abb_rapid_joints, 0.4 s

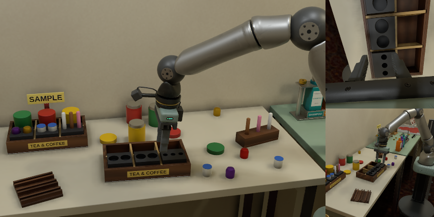R joints 49 27 15 94 -5 55 -28, 485 -327 923, 10 -1 -100, -8 -100 1, 46. Torso joints 420. Camera 745 754 1573, -21 -87 -44, -97 23 2
MoveAbsJ [48.8,27.3,15.3,93.7,-5.3,55.1,-28.3], vmax, fine, tool0;
g_MoveTo 46.3;
Set_torso [420.4];

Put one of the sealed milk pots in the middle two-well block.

MoveAbsJ [52.2,19.2,14.0,109.5,-4.8,50.8,-31.6], vmax, fine, tool0;
